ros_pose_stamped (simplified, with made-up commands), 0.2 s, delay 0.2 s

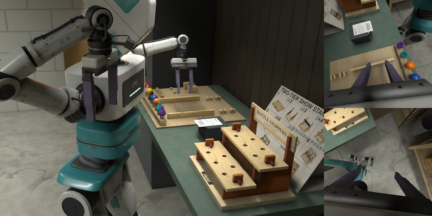R 180 -320 371, 0 0 -100, 0 -100 0, 128. L 201 538 149, 19 -39 -90, -89 -45 1, 52. Base. Camera 662 -1233 786, -29 88 -37, 95 32 2
right_pose: {position: {x: 0.1800, y: -0.3199, z: 0.3713}, orientation: {x: -1.000, y: 0.001, z: 0.000, w: 0.000}}
right_gripper: {position: 0.1280}
left_pose: {position: {x: 0.2007, y: 0.5376, z: 0.1486}, orientation: {x: 0.830, y: -0.512, z: 0.186, w: 0.119}}
left_gripper: {position: 0.0523}
base: {forward: 0.0000, left: 0.0000, turn_left: 0.000}

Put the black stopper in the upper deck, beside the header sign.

right_pose: {position: {x: 0.1800, y: -0.3191, z: 0.3711}, orientation: {x: -1.000, y: 0.001, z: 0.000, w: 0.000}}
left_pose: {position: {x: 0.1993, y: 0.5378, z: 0.1485}, orientation: {x: 0.830, y: -0.512, z: 0.187, w: 0.119}}
base: {forward: -0.0442, left: -0.0031, turn_left: 0.153}
